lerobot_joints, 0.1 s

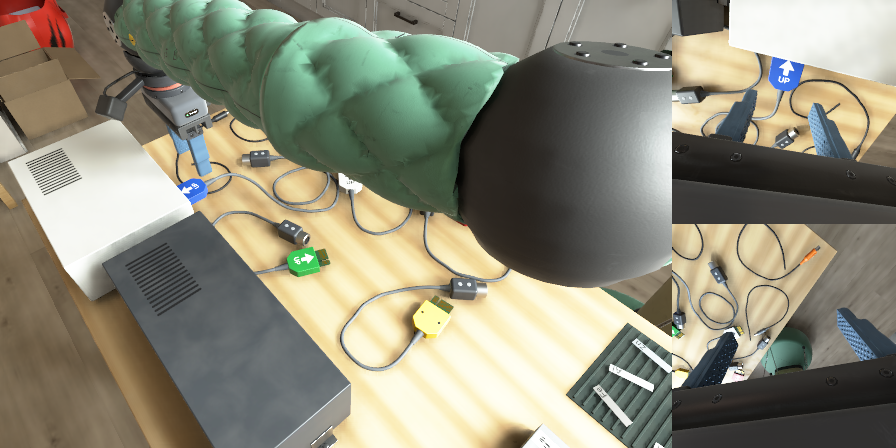R joints 100 38 -87 91 -83 98 -126, 847 -174 275, 0 0 -100, 0 -100 0, 110. L joints 99 23 -107 70 102 -80 91, 964 93 111, 0 0 -100, 71 -71 0, 58. Torso joints 639. Camera 693 594 556, 7 -65 -76, -100 -9 -2
{"right_j1.pos": 99.7, "right_j2.pos": 38.3, "right_j3.pos": -87.4, "right_j4.pos": 91.4, "right_j5.pos": -82.6, "right_j6.pos": 98.1, "right_j7.pos": -126.2, "right_grip.pos": 100, "left_j1.pos": 99.2, "left_j2.pos": 22.7, "left_j3.pos": -107.5, "left_j4.pos": 70.5, "left_j5.pos": 102.3, "left_j6.pos": -79.6, "left_j7.pos": 90.6, "left_grip.pos": 53, "t1.pos": 639.4}

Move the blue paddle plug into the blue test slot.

{"right_j1.pos": 99.8, "right_j2.pos": 38.3, "right_j3.pos": -87.4, "right_j4.pos": 91.4, "right_j5.pos": -82.6, "right_j6.pos": 98.1, "right_j7.pos": -126.3, "right_grip.pos": 100, "left_j1.pos": 99.2, "left_j2.pos": 22.7, "left_j3.pos": -107.8, "left_j4.pos": 70.2, "left_j5.pos": 102.5, "left_j6.pos": -79.4, "left_j7.pos": 90.3, "left_grip.pos": 53, "t1.pos": 638.5}
